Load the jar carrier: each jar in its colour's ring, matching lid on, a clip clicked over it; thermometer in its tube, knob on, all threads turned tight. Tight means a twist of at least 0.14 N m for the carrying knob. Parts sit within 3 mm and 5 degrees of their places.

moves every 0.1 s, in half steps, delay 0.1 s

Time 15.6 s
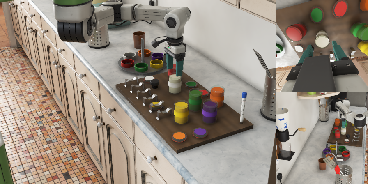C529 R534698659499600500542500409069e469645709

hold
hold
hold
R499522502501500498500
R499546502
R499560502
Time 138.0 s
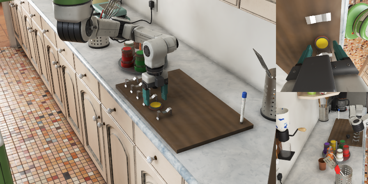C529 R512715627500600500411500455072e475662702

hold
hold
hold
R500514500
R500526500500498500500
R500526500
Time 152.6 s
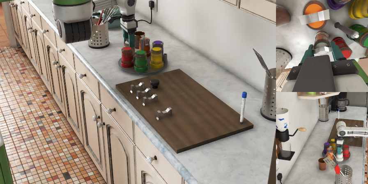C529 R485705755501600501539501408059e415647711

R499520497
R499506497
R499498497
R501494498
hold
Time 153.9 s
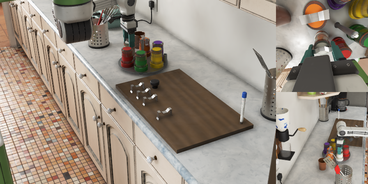C529 R485705755501600501539501408059e414647711

R501500498497500501516
hold
hold
hold
hold
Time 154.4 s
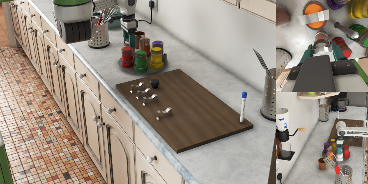C529 R485705755500600500539500408068e415647711

hold
R498494499
R498472499500502500500
R499446497500506500500e496466505
R502424487500518500500e493454505
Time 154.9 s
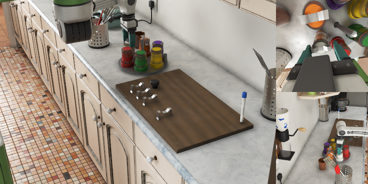C529 R485702755500600500538500408075e415646711

R502416472500530500500e490466502
R506432447500538500500
R508460428499538502500
R509492418499538502500
R507514417500538500500
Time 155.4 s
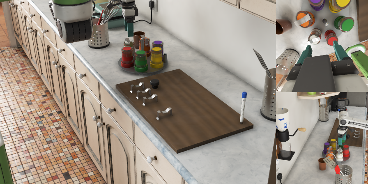C529 R486685745500600500513500401075e411639711

R507524417498538499500e484518492
R508524419497538501500
R510524420499538502500
R510524420500538500500
R507522421498538499500
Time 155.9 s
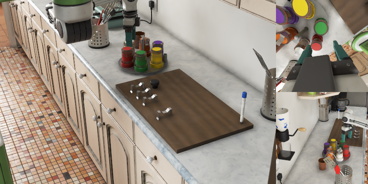C529 R488690723499600500477500403075e408644709

R506522423497536501500e501512498
R509524422499536502500
R509524422500538500500
R508524419500538500500
R508522419500538500500
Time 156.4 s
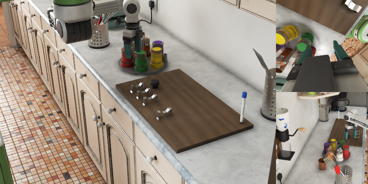C529 R490697702499600500445500416075e409648709

R509524418500538500500
R509526418497538501500
R509526413497538501500e539514508
R510528411500536500500
R508528419500532500500
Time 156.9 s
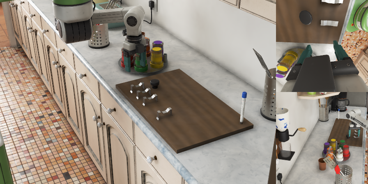C529 R492704680499600500420499441075e416653710

R508528433500526500500
R505522458500516500500
R502516479498508499500
R501508494
R501502498500500500500
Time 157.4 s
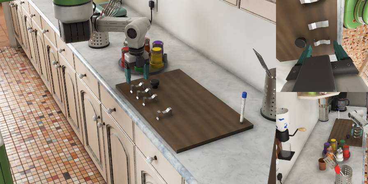C529 R494710665499600500409499458075e425658710

hold
hold
hold
hold
R499516502
R499534502
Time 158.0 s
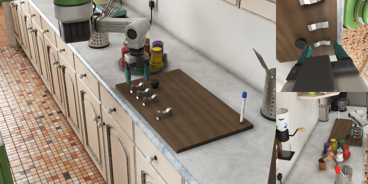C529 R494711665499600500409499458075e426658710

R500542500
R500538500499500497500
R500526500
R498514499
R501506498
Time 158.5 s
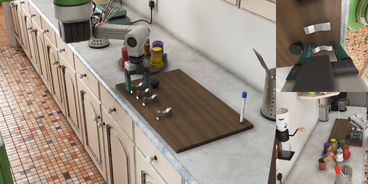C529 R494720665500600500409500458075e423663708

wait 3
R500500500500500500460
R500500500500500500460
R500500500500500500460
hold
R500498500500500500460
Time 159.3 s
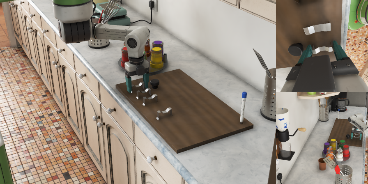C529 R494721665500600500409500458067e423663708

R498498499500500500460
R498498499500500500490
R500500500500500500490
R501486503500498500490
R501462503500496500500
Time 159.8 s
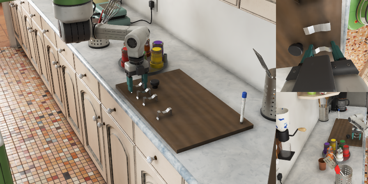C529 R494720665500600500409500458059e423663708

R505440513500486500500
R509428531500474500500
R514430549500466500500
R518444562500462500500e497460510
R521460570500462500500e496442513
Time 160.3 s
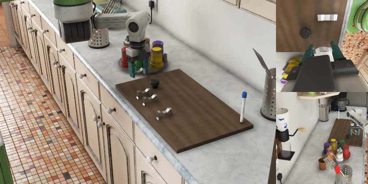C529 R496704673500600500420500440059e423657710

R524472574500462500500e497446512
R524480574500462500500
R524488574500464500500
R522490573500464500500
R522492573502462501500
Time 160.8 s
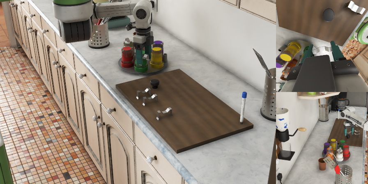C529 R503698693500600499445499416059e423647713

R522492573503462499500
R522492573503462499500
R521492570500462500500
R523492571500464500500e522484506
R522492573500464500500
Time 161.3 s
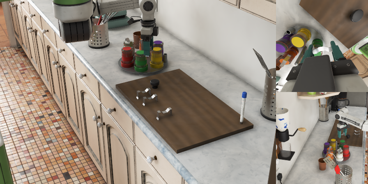C529 R509696712500600499478499403059e426646714

R522492573501462498500
R524492574503462499500
R524492579502464501500
R526494579500464500500
R525496581501462498500
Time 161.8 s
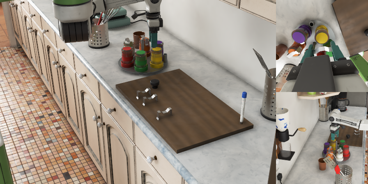C529 R515694733499600499512499401059e434643715

R524500579503464499500
R522506573502470501500
R517510555502478501500e540488500
R510512529501488498500
R504510511501496498500
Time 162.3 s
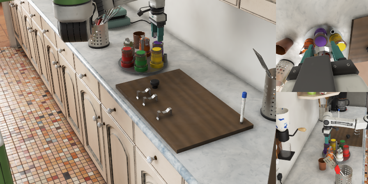C529 R521696750499600500538500408059e446640715

hold
R500500500
hold
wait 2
R500514500
R500528500502500501500
